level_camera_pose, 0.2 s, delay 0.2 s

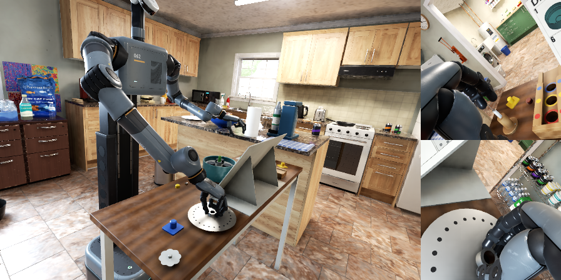R 47 426 663, 1 100 0, 100 -1 -8, 20, tips 16 29 123, 25 66 125, 6 64 124, -13 40 59. L 198 250 1275, 43 90 0, -89 42 15, 50, tips 17 -14 124, 27 -80 125, 6 -80 125, -13 -40 66. Camera 451, 2 24 97, 100 -9 0
R512607416501600500600499492020t500500500i500500500m500500500r500500500 L550563569543590500411542515050t500500500i500500500m500500500r500500500

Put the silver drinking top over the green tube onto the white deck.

R505592419501600500600499493005t502518495i499490497m500491497r500501499 L549563569543590500411542515050
